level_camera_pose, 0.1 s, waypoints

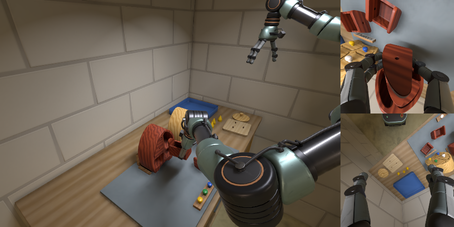R 454 170 888, 0 100 0, -95 0 -32, 126, tips 0 -75 146, 12 74 147, -12 74 147. L 71 513 616, -9 90 43, -44 35 -83, 54, tips 0 36 145, 12 -36 147, -12 -35 146. Base. Camera 1520, 1 47 88, 100 -1 0
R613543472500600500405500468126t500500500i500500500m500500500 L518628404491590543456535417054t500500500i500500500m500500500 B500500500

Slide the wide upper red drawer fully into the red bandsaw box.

R614543472500600500405500468126 L518628407494590544450535421040t500474493i500522495m500522495
